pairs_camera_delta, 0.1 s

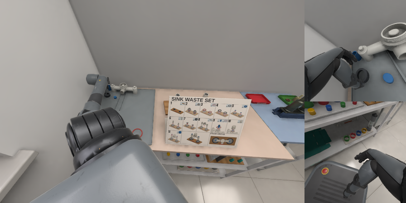R 152 724 672, -52 53 67, 78 -3 63, 96, tips 17 -13 122, 29 106 123, 6 107 125, -18 107 121. L -412 -97 907, -1 68 74, 24 72 -66, 65, tips 17 -6 124, 27 -87 125, 6 -87 124, -13 -40 67. Base. Head 54 46. Camera 1465, 0 -70 -72

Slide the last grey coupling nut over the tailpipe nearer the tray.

R: position x=+0 y=+0 z=+0 thumb thumb_x=+0 thumb_y=+0 thumb_z=+0 index index_x=+0 index_y=+0 index_z=+0 middle middle_x=+0 middle_y=+0 middle_z=+0 ring ring_x=+0 ring_y=+0 ring_z=+0 | L: position x=+1 y=+4 z=+5 rotation rx=-0.9 ry=+0.8 rz=+0.1 grip=-1 thumb thumb_x=+0 thumb_y=+0 thumb_z=+0 index index_x=+0 index_y=+1 index_z=+0 middle middle_x=+0 middle_y=+0 middle_z=+0 ring ring_x=+0 ring_y=+0 ring_z=+0 | head pan=-0.1 tilt=+0.0
